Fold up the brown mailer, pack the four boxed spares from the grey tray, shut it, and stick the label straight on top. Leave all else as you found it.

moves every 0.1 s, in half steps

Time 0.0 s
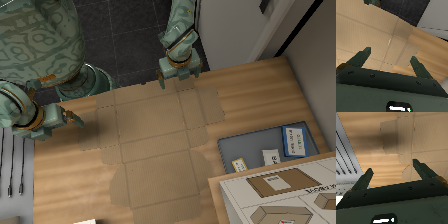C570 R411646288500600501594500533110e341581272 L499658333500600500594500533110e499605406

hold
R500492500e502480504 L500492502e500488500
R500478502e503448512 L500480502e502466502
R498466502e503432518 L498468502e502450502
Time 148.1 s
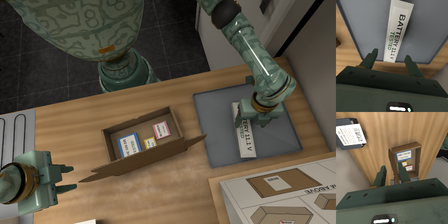C570 R431631254517598508467498594032e368604291 L558673298500598480600501502075e535631377

hold
hold
L500536500500496500500
L500572500500494500500
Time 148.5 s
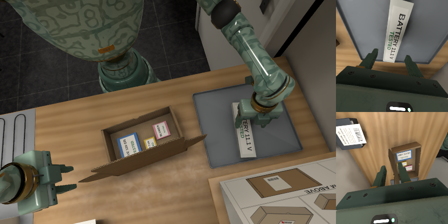C570 R430631254518598508467499594032e368604291 L558676298500598479600500503075e535632378

L498580500500496500500
L498572500
L498554500
L498538500
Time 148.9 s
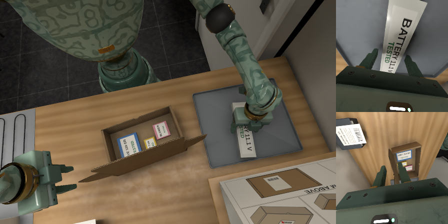C570 R430631254518598508467498594032e368604291 L558691298501598479600500505075e531635377

L500520500
hold
hold
L498500502500498500466
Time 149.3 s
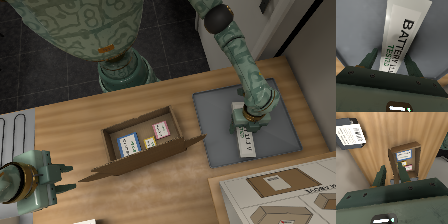C570 R430631254518598508467499594032e368604291 L558694298501598479600500504075e531636376

hold
hold
hold
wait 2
L500460500
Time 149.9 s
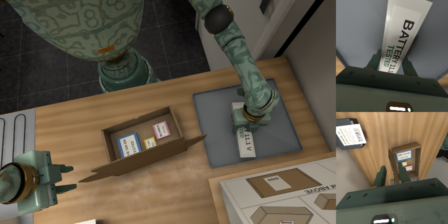C570 R430631254518598508467498594032e368604291 L558694298501598479600500505054e531636377

L500418500
L496402506500504500500
L483412515500508500500
L466434528500514500500
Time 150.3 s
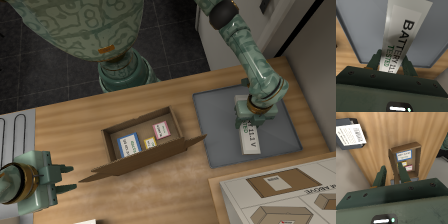C570 R430631254518598508467498594032e368604291 L556676299501598479600500503054e535633379

L449456542500522500500
L430478557500530502500
L417490564502536502500
L409496557502538502500
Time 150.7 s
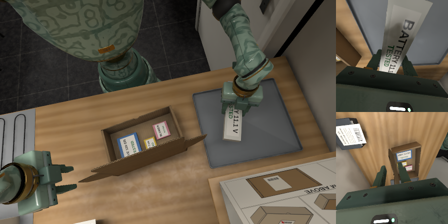C570 R430631254518598508467498594032e368604291 L542670310497598479598499482054e538636391

L406498545502540502500e498514532
L406498527502540502500e489514509
L403498507500538502500e485514487
L401496487500538500500e477514464
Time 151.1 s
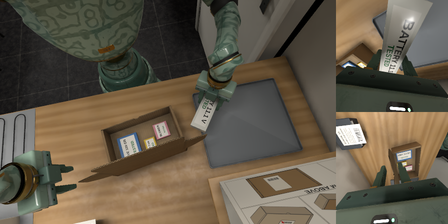C570 R430631254518598508467498594032e368604291 L522670316491598481589500454054e536639394

L400496470500538500500e468512445
L399496458500538500500e459510433
L399496454500538500500e451510428
L401496453500538500500
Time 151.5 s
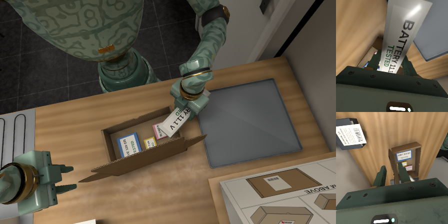C570 R430631254517598508467498594032e368604291 L502671309487598485575500433054e527641381

L401496453498538502500
L401496453498536502500e437502435
L401496453498536500500e429498435
L399496452498538500500e425490434
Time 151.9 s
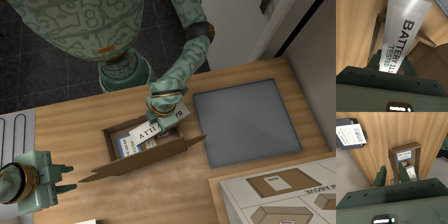C570 R430631254517598508467498594032e368604291 L478671297482598490549501413054e514641365

L409496457498534500500e430486443
L442496474498520500500
L481496493498506500500
hold
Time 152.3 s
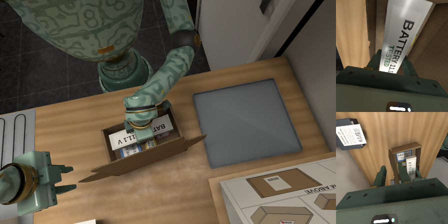C570 R430631254518598508467498594032e368604291 L465670290481598493534500406054e504639357

hold
L500500500
hold
L500514502
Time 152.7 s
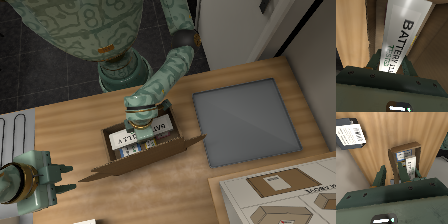C570 R430631254518598508467498594032e368604291 L465671290481598493535500406054e504639357

L498544504
L498568506
L498574504
L498562502
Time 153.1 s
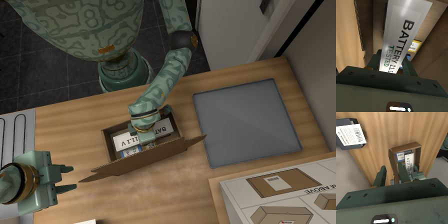C570 R430631254518598508467498594032e368604291 L465684291481598493535500406054e501644361

L500544502
L500524502
hold
L500500500500500500511
